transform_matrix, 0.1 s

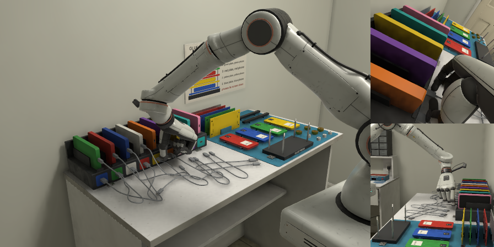R 724 157 20, 19 8 -98, 14 -99 -5, 6, tips 18 48 153, 26 87 157, 9 64 89, -15 61 80, -31 59 72. Base. Camera -287 748 572, 79 -51 -34, -55 -84 -2
matrix: 0.971 0.143 0.190 0.724 0.131 -0.988 0.075 0.157 0.199 -0.048 -0.979 0.020; gripper: 0.006; thumb: 0.018 0.048 0.153; index: 0.026 0.087 0.157; middle: 0.009 0.064 0.089; ring: -0.015 0.061 0.080; little: -0.031 0.059 0.072
base: 0.000 0.000 0.000

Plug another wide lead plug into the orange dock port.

matrix: 0.948 0.182 0.263 0.713 0.156 -0.981 0.118 0.156 0.279 -0.071 -0.958 0.018; thumb: 0.019 0.048 0.153; index: 0.026 0.087 0.156; middle: 0.009 0.063 0.090; ring: -0.014 0.062 0.079; little: -0.032 0.059 0.072
